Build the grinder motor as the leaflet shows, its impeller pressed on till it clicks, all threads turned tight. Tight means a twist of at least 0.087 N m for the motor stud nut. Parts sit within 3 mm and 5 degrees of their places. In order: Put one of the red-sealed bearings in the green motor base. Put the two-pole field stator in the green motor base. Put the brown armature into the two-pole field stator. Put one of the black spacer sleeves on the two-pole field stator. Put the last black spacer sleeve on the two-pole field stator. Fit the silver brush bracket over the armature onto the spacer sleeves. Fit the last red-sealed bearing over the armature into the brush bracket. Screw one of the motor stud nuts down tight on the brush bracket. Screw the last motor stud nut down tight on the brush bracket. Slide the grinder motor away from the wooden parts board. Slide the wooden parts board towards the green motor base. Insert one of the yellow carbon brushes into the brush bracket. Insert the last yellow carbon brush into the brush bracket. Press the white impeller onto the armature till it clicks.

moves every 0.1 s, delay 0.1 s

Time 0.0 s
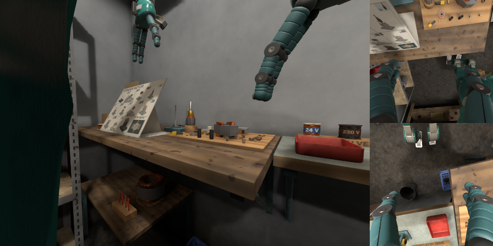C503 R545491285500600500436500577126t500425646i512574647m488574647e598444234 L472448363500600499565499424126t500575645i512426647m488426647e425418313 E550504

hold
R500497500 L500497500e498501503
R500490500e499502503 L499490499e495499507
R499482500501500499500e498500504 L498482499501500499500e494494508
R499476500e496493502 L498476499e496489508
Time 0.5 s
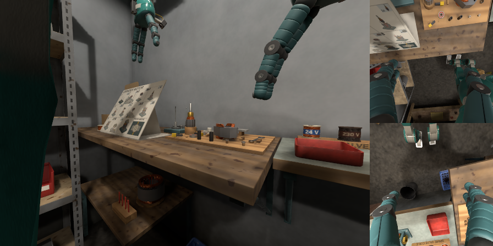C504 R545490285500600500436500577126t500425646i512574647m488574647e597448235 L471447363501600500565500424126t500575645i512426647m488426647e423421315 E550504

R499472499e495487500 L499472498e499484506
R500476499e495484498 L499476499500500500500e498481503
R500478500500500499500e495483497 L500478500e497479501
R499478500e494482496 L500478500500500499500e497477499
